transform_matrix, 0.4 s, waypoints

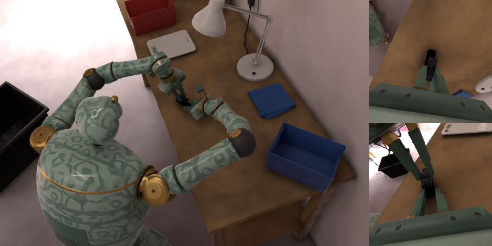R 611 -126 821, 25 77 -59, 95 -30 0, 24. L 621 -87 862, 10 -30 -95, 94 -29 19, 19. Camera -219 -623 2053, 49 31 -81, 43 -90 -9
right matrix: 0.177 0.953 0.246 0.611 0.565 -0.303 0.768 -0.126 0.806 0.003 -0.592 0.821; gripper: 0.024
left matrix: 0.330 0.939 0.096 0.621 0.909 -0.289 -0.301 -0.087 -0.255 0.187 -0.949 0.862; gripper: 0.019

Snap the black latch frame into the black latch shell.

right matrix: 0.174 0.953 0.249 0.611 0.569 -0.304 0.764 -0.126 0.804 0.008 -0.595 0.820; gripper: 0.018
left matrix: 0.329 0.939 0.100 0.623 0.909 -0.286 -0.303 -0.086 -0.256 0.191 -0.948 0.849; gripper: 0.000
